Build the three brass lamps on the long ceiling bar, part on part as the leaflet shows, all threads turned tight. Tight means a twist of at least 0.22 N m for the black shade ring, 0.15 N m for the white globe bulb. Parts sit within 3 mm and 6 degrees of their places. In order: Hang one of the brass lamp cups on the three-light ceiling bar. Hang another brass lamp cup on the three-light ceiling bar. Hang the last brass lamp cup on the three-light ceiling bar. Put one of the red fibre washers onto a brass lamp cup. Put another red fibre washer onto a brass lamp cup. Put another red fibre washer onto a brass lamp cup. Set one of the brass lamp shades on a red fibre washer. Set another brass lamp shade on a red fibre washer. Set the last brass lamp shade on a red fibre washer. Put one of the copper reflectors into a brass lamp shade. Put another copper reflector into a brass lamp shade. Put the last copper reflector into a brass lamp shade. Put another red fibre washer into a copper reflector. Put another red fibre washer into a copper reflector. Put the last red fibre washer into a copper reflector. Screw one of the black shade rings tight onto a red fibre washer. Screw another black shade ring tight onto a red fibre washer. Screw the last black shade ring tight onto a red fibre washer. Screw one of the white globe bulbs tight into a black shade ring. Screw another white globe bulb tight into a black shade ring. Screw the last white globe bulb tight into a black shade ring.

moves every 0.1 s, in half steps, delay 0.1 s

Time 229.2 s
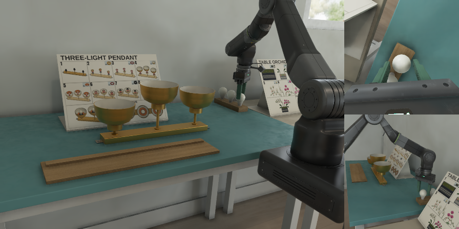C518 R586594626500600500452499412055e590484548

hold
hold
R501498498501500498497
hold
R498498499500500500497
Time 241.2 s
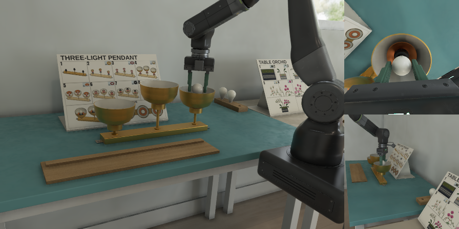C518 R524571545500600500599500488048e575455493

hold
R503498500500500500497
hold
R501498498500500500497
hold
R501498498500500500497
R503498500500508500497
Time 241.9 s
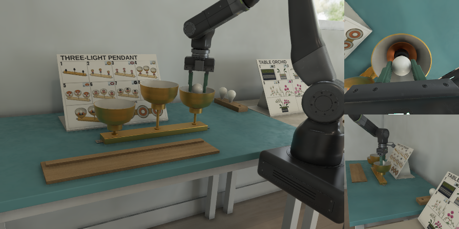C518 R524571545500600500599500488043e575455493

R501498498500550500497
R501498498500596500497
R500498500500618500497
R500498500500620500497
R500498500499620502497
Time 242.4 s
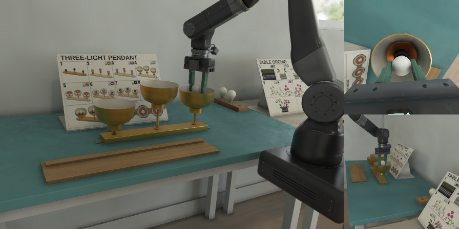C518 R524571545500600500569500428043e575455493

R502498501499622502500
R502498501500622500500
R502498501500622500500
R502498501500622500500
R502498501500622500500
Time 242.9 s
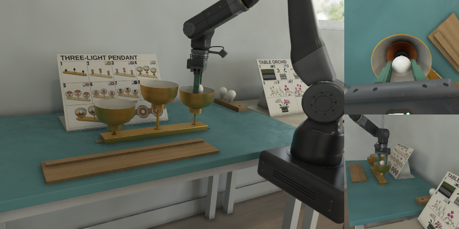C518 R524571545500600500477500403043e574455493

R502498501500622500500
R502498501500622500500
R502498501500622500500
R502498501500622500500
R504498501500622500500
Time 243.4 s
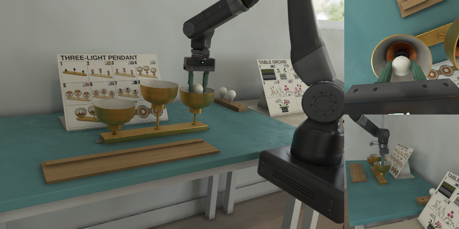C518 R524571546500600500401500489043e574455493

R504498501500620500500
R504498501500620500500
R503498500501622498500
R503498500501622498497
R503498500500622500500
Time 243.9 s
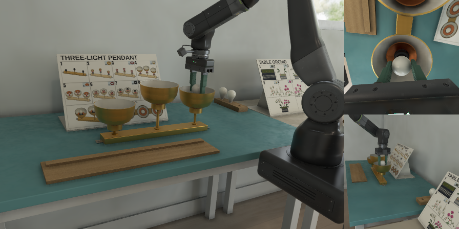C518 R524571545500600500447500585043e574455493

R503498500500622500500
R503498500500614500500
R503498500500572500500
R503498500500528500500
hold
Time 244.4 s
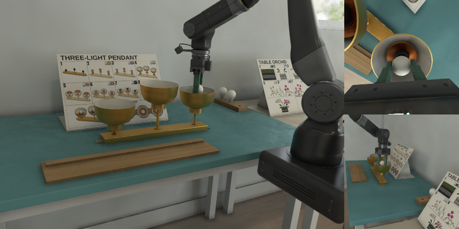C518 R524571545500600500531500595043e574455493

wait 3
R503498500500498500510
R503498500500498500508
hold
hold
R503498500500474500500
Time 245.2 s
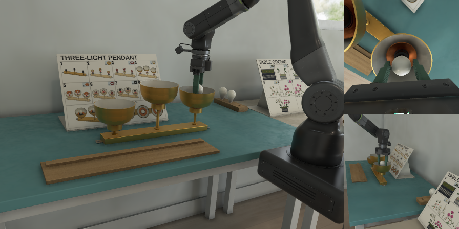C518 R524571545500600500531500595053e574455493

R503500500500426500500
R502500501500392500500
R500500500500380500500
R500498500500378500500
R501498498500378500500
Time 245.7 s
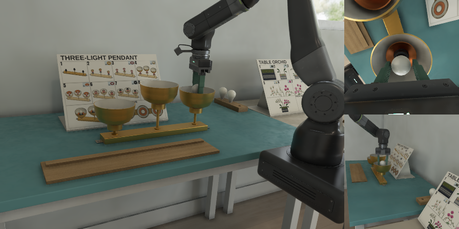C518 R524571546500600500464500593051e574455493

R501498498499378502500
R500498500499378502500
R502498501500380500500
R501500498500380500500
R501500498500378500500
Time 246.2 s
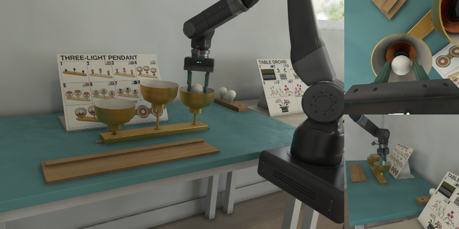C518 R524571546500600500400500509051e574455493

R500498500500378500500
R501498498500378500500
R501498498500378500500
R501500498500378500500
R501498498500380500500
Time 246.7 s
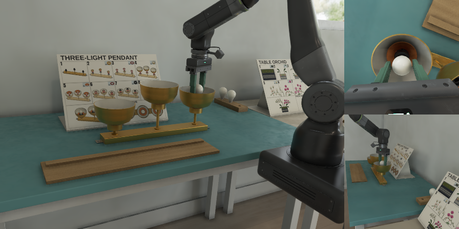C518 R524571546500600500439500421051e574455493

R501498498500380500500
R502498497500378500500
R502500497500378500500
R501500498500378500500
R503498500499378502500
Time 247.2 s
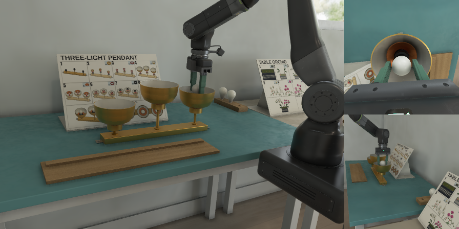C518 R524571545500600500554500416051e574455493

R503498500499378502500
R503498500500406500497
R501500498502452501497
R501500498502488501497
R503498500500500500497
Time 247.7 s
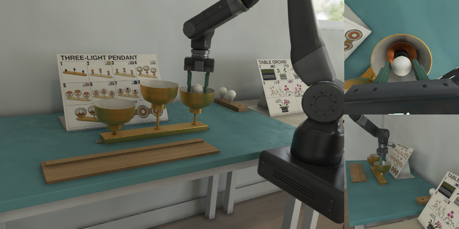C518 R524571545500600500599500488051e574455493

R501498498500500500497
hold
R501498498500500500497
hold
R503498500500500500497
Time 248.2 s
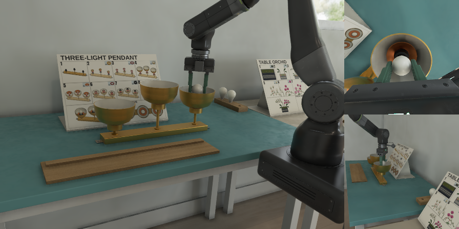C518 R524571545500600500599500489044e574455493

hold
R502498501500528500497
R502498501500574500497
R502498501500608500497
R502498501500622500497
R502498501500624500497
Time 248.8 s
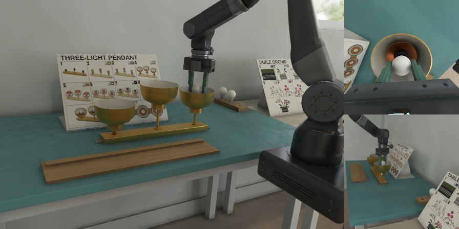C518 R524571545500600500590500456043e574455493

R502498501500622500497
R502498501500622500497
R502498501500622500497
R502498501500622500500
R502498501500622500500
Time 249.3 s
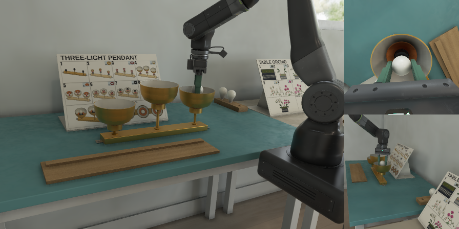C518 R524571545500600500488500401043e574455493

R502498501500622500500
R503498502500620500500
R504498501500620500500
R503498500500622500500
R503498500500622500500
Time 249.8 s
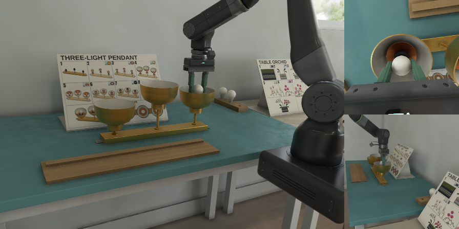C518 R524571546500600500410500457043e574455493

R503498500500622500497
R503498500500622500497
R503498500500622500500
R503498500500622500500
R503498500500622500500
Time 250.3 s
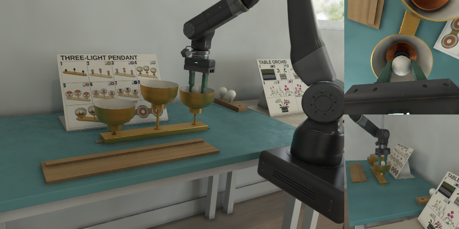C518 R524572546500600500429500571043e574455493

R503498500500622500500
R503498500500622500500
R503498500500594500500
R503498500500548500500
hold
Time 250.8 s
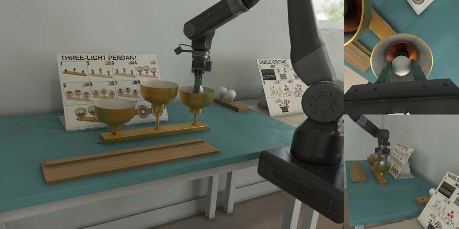C518 R524572545500600500525500597043e574455493

hold
hold
R503498500500498500510
R503498500500498500507
hold
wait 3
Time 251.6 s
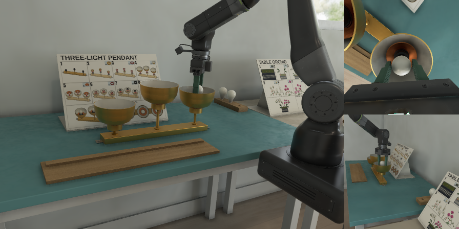C518 R524572545500600500531500595049e574455493

R500500500500476500500
R500500500500432500500
R502498501500400500500
R503498500500388500500
R503498500500386500500
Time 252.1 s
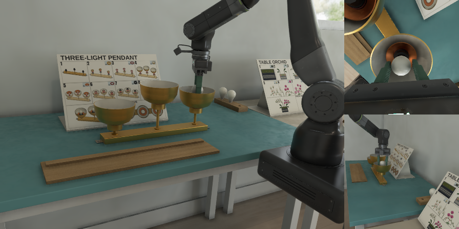C518 R524572546500600500489500599050e574455493

R501500498500388500500
R500498500500388500500
R500498500500388500500
R500498500500388500500
R500500500500388500500
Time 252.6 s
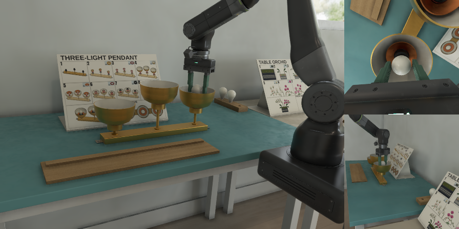C518 R524572546500600500409500541050e574455493

R501500498500386500500
R501498498500386500500
R501498498500388500500
R500498500500388500500
R501500498500388500500
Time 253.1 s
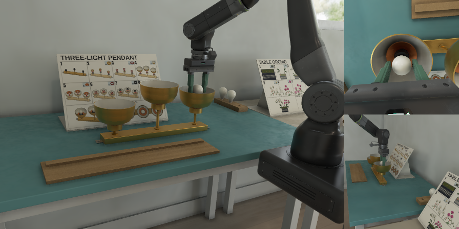C518 R524572546500600500418500443050e574455493

R501500498500388500500
R501498498500388500500
R501498498500386500500
R502498497500386500500
R502498497500388500500
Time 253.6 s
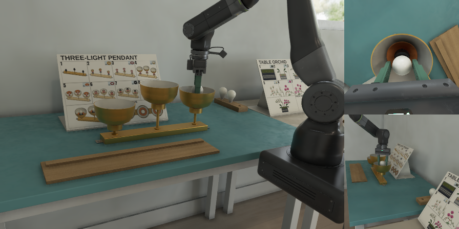C518 R524572546500600500497500400050e574455493

R501498498500414500497
R501500498500456500497
R503500500500488500497
R503498500500500500497
R503498500500500500497
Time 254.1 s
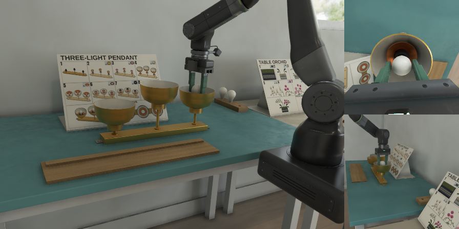C518 R524572545500600500563500423050e574455493

R501498498500500500497
hold
R500500500502500501497
hold
R500500500500500500497
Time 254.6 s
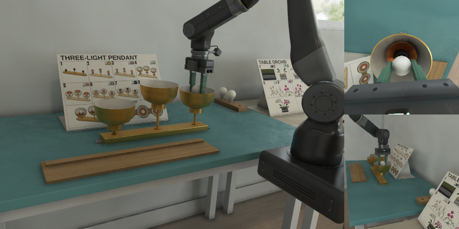C518 R524572545500600500563500422044e574455493

R500500500500526500497
R500500500500572500497
R502500501500606500497
R502500501502618501497
R502500501502620501497
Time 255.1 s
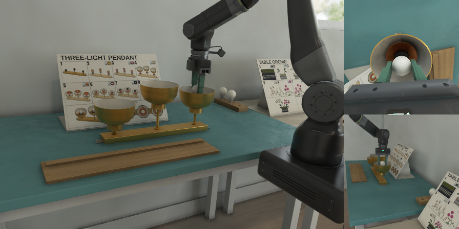C518 R524572545500600500534500406043e574456493

R502500501500620500500
R502500501500618500497
R502500501500618500497
R502500501502618501497
R502500501502620501497
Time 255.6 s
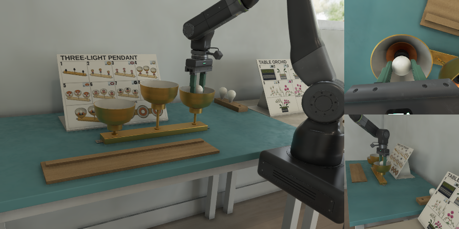C518 R524572546500600499425500434043e574456493

R502500501500620500500
R502500501500618500500
R502500501500618500500
R503500500500618500500
R503500500500618500497
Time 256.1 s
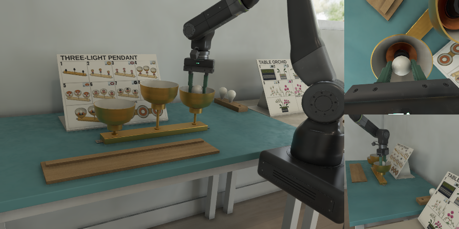C518 R524572546500600500407500536043e574456493

R503500500500618500497
R503500500500606500497
R503500500500584500497
R503500500500562500500
R503500500500544500500
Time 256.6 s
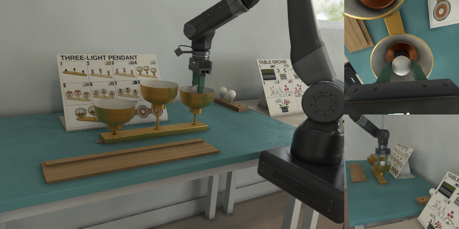C518 R524572546500600500476500597044e574455493

R500498500500530500500
R500498500500518500500
R500498500500510500500
hold
hold
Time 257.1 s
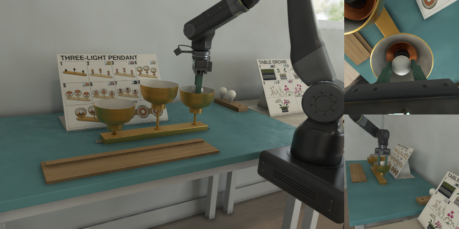C518 R524572545500600500500500600043e574455493

R500498500502502501510
R500498500502502501508
R502498501500502500500
hold
R501496498
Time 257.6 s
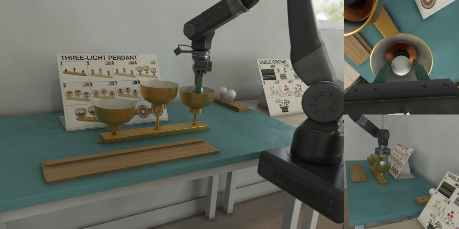C518 R524572546500600500501500600053e574455493

R501480498
R503462500
R506446505500496500500
R510442513500488500504
R520454530500472500500
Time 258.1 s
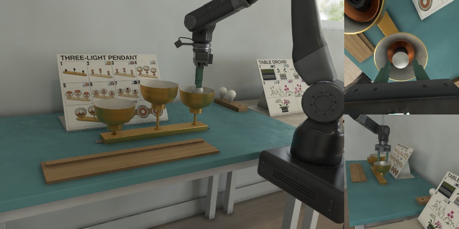C518 R524565546500600500500500600051e577454491

R531476548500458500500
R540494567500444500500
R545508576500436500500
R548516579500432500500
R548520579500432500500
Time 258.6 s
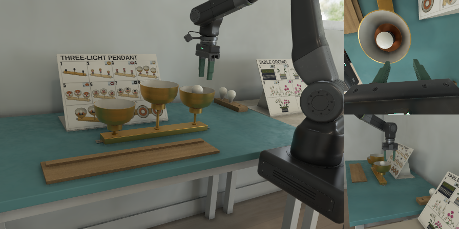C518 R533560562500600499455501589055e580454496

R548522579502432501500
R548522579503432500500
R547520578501432498500
R547520578500432500500
R547520578500432500500
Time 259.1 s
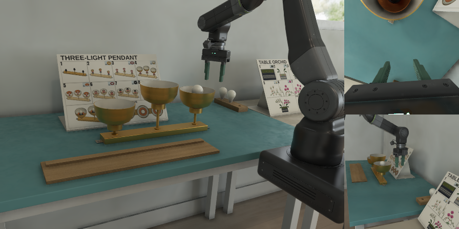C518 R544565582500600500414500551055e579459510

R547520578502432501500
R547520578503432500500
R548522579503432500500
R547522578500432500500
R547522578500432500500
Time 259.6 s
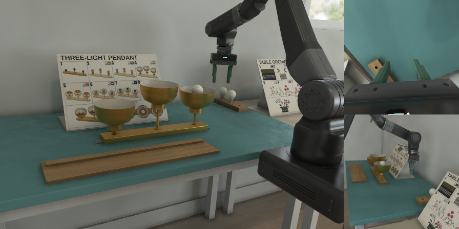C518 R556571603500600500400500491055e580468526

R547520578501432498500
R547520578503432500500
R545520576502432501500
R546520575500432500500
R543520572500434500500
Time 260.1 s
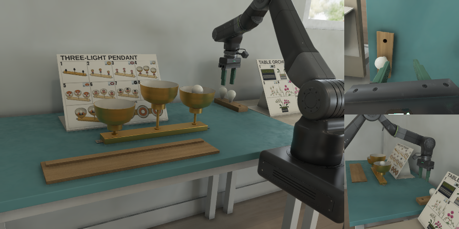C518 R569578627500600500429499430055e583479542

R540518567501442498500
R530512550503456500500
R520508533502470501500
R509502514500484500500
hold
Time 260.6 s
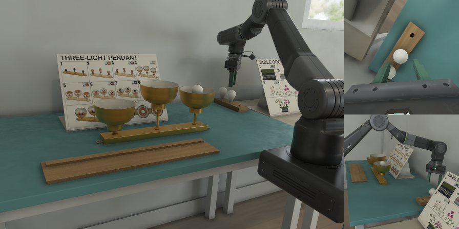C518 R577582641500600499463499407055e586492554

hold
hold
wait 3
R498498496
hold
hold
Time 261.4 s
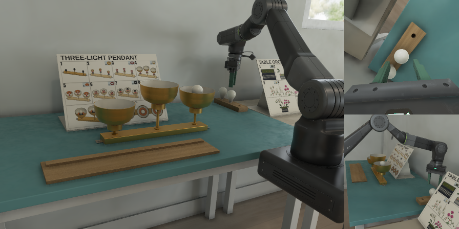C518 R577582641500600499464500407055e586492554

hold
R501514498
R504532498
R504548498
R501554498
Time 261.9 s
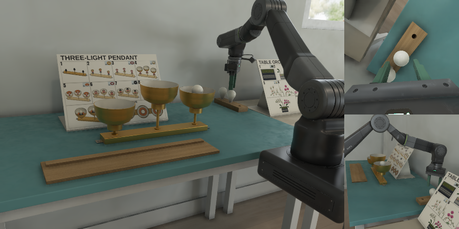C518 R578587641500600499464500407055e585493555

R501544498
R501528498502500501497
R500512497
R500502497
hold
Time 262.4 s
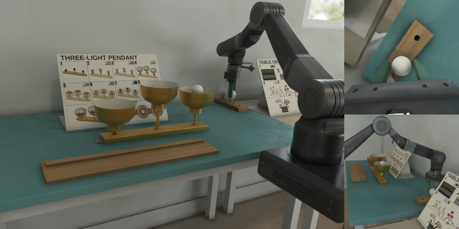C518 R578595641500600500464500407055e585497557

R501498498500500500497
hold
R500498497500500500497
hold
R498498499501500498497
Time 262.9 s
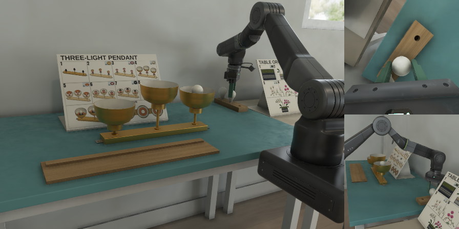C518 R578595641500600500464500407046e585497557

hold
R500498497500500500497
hold
R501496498500500500497
R501482498500500500497
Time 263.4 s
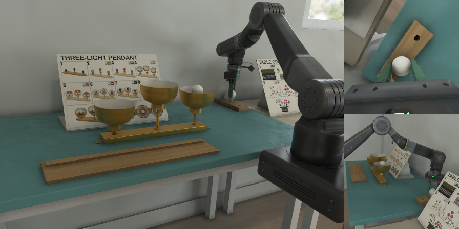C518 R578595641500600500464500407043e585497557

R500468497500500500497
R496456495500498500497
R493450490500494500497
R479446474500482500497
R464446455500468500497
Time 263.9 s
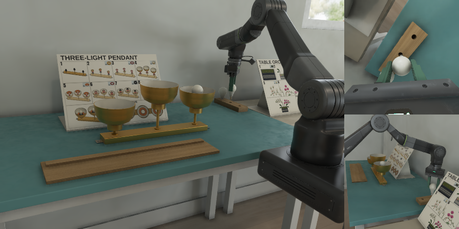C518 R577586640500600500467500405043e585493555

R448452436500454500497
R442458424500446500497
R437462420500442500497
R436464419500442500500
R436464419500442500500
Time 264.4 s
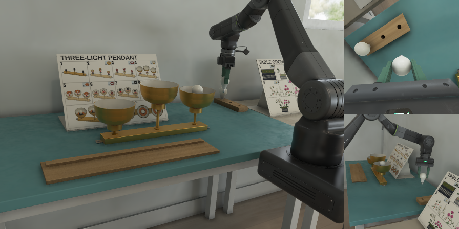C518 R563574622500600500513500401043e581479541

R437464420500442500497
R437464420500442500497
R437464420499442502497
R437464420497442500497
R437464420498442499500
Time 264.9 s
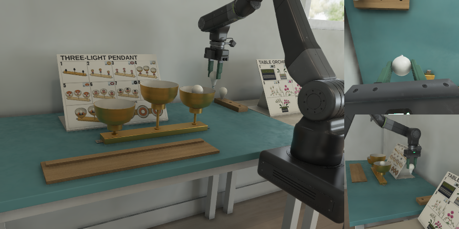C518 R546565600500600500562500421043e577467524

R437464420500442500497
R438462419500442500497
R439464422499442502497
R437464420499442502497
R437466420500442500497
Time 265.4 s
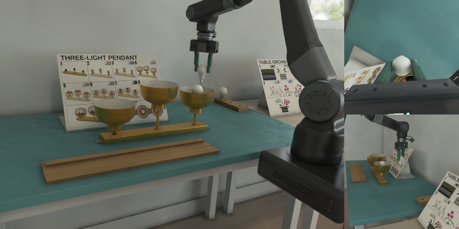C518 R530556579500600500594500465043e575460509

R437466420500442500497
R437470420499442502497
R438472419499442502497
R438472419500442500497
R437474420500442500497
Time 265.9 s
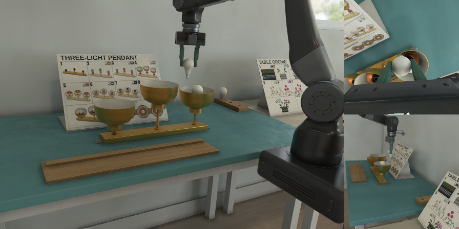C518 R513548558500600500598500518043e573456496

R436480419499440502497
R437484418499440502497
R438490419500440500500
R439496422500442500500
R446510432497450500500
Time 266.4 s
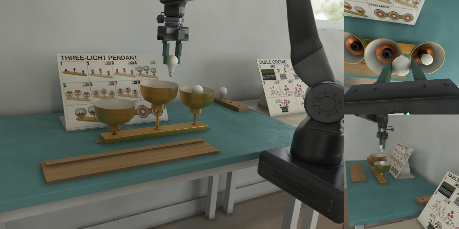C518 R496544536500600501574499568043e570456487

R458524446497462500497
R477544468500476500497
R490554483500488500497
R499552494499496502497
R501538498499500502497
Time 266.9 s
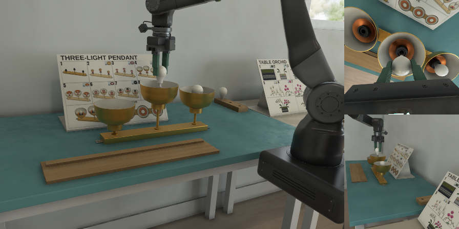C518 R488554525501600500554500584043e563459484

R503520500502500501497
R503506500500500500497
R503498500500500500497
R503498500500500500497
R503498500500500500497
